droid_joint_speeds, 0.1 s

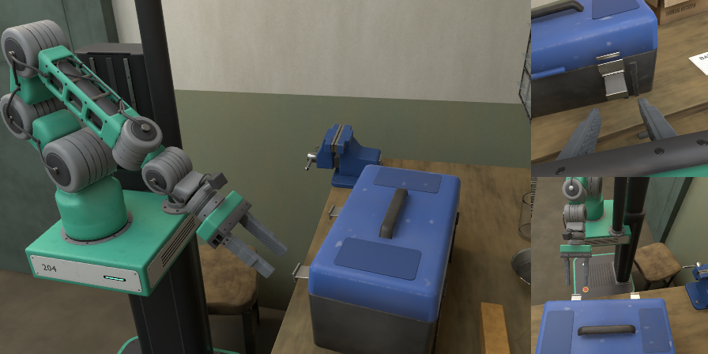R joints -73 -55 68 116 -8 -2 -7, 149 452 107, 9 80 -60, 99 -12 0, 56. Torso joints 529. Camera 884 692 690, -84 -28 -47, -29 96 -6

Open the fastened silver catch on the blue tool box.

[0.09, -0.25, -0.61, 0.23, -0.04, 1.10, 0.05, 0.13, 0.000]
